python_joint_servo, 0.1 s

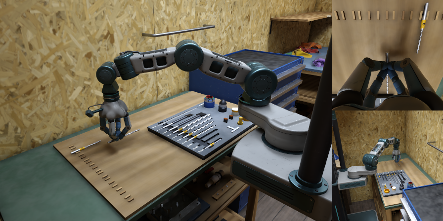R joints 19 -65 61 47 2 72 90, 585 328 71, 0 -1 -100, 71 -71 1, 6, tips 0 -13 156, 12 0 156, 0 12 156, -13 0 155. Torso joints 579. Base. Camera -178 757 567, 67 -62 -42, -69 -73 -3
arm.servo_j([0.325, -1.137, 1.061, 0.825, 0.030, 1.260, 1.571])
arm.gripper.move(0.006)
arm.move_thumb(0.000, -0.013, 0.156)
arm.move_index(0.012, 0.000, 0.156)
arm.move_middle(0.000, 0.012, 0.156)
arm.move_ring(-0.013, 0.000, 0.155)
torso.move(0.579)
base.move(0.000, 0.000, 0.000)

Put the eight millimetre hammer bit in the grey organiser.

arm.servo_j([0.536, -1.373, 0.939, 1.020, 0.060, 1.208, 1.571])
arm.gripper.move(0.000)
arm.move_thumb(0.000, -0.004, 0.151)
arm.move_index(-0.003, 0.000, 0.147)
arm.move_middle(0.000, -0.002, 0.147)
arm.move_ring(0.002, 0.000, 0.148)
